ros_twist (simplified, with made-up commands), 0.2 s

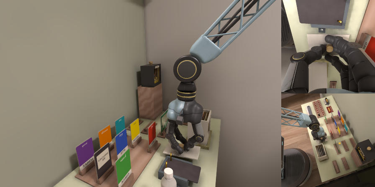R 595 102 53, 5 0 -100, 99 15 5, 15, tips 0 -16 175, 30 0 176, 0 23 179, -30 1 175. Base. Camera 413 571 386, 59 -76 -27, -80 -60 -6

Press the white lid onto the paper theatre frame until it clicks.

twist: {linear: {x: -0.001, y: -0.005, z: 0.185}, angular: {x: 0.00, y: 0.00, z: 0.00}}
gripper: {position: 0.001}
thumb: {thumb_x: 0.000, thumb_y: 0.000, thumb_z: 0.000}
index: {index_x: 0.000, index_y: 0.000, index_z: 0.000}
middle: {middle_x: 0.000, middle_y: -0.008, middle_z: -0.003}
ring: {ring_x: 0.000, ring_y: 0.000, ring_z: 0.000}
cmd_vel: {linear: {x: 0.000, y: 0.000}, angular: {z: 0.00}}
